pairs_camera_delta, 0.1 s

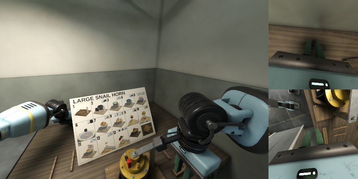R 139 244 279, 0 94 34, -39 -32 86, 18. L -441 225 656, -16 63 76, 96 -9 27, 14. Base. Camera 465, 0 -94 -34

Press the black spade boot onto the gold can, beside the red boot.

R: position x=+0 y=+0 z=+0 | L: position x=+5 y=-13 z=-23 rotation rx=+0.1 ry=+1.0 rz=+0.1 grip=-14 | base forward=+0 left=+0 turn_left=+0.0
